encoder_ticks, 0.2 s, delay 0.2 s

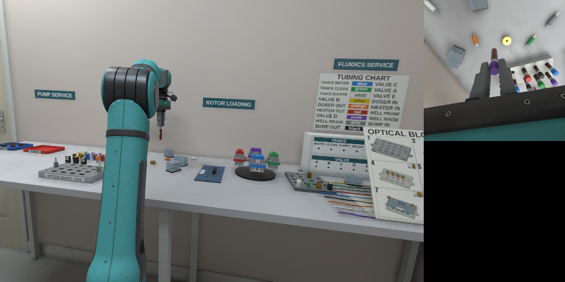R joints 2 11 73 0 95 -65, 768 -25 206, 0 1 -100, -89 46 0, 14. Base. Camera -320 -126 312, 97 -15 -17, -14 -99 5
2072,2178,2877,2053,3133,1314,14,0,0,2048

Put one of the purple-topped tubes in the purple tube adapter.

2204,2171,2876,2048,3144,1145,12,0,0,2048
